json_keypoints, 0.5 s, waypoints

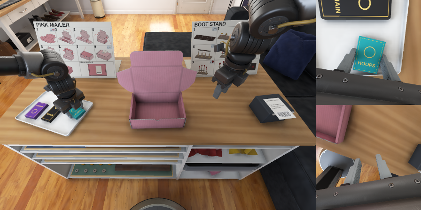R 507 -229 201, 9 0 -100, 59 -81 5, 35. L 560 397 19, 12 21 -97, 86 -52 -1, 55. Base. Head 0 50. Camera 127 0 582, 64 0 -77, 0 -100 0
{"right": {"points": [496.7, -228.9, 320.1, 491.1, -206.9, 199.2, 523.2, -251.2, 202.0]}, "left": {"points": [545.1, 372.0, 135.5, 591.8, 377.4, 18.8, 527.3, 416.5, 19.2]}, "base": [0.0, 0.0, 0.000], "head": [-0.001, 0.874]}

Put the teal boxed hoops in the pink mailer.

{"left": {"points": [542.7, 355.0, 205.7, 588.4, 360.6, 89.0, 526.6, 398.9, 89.3]}}
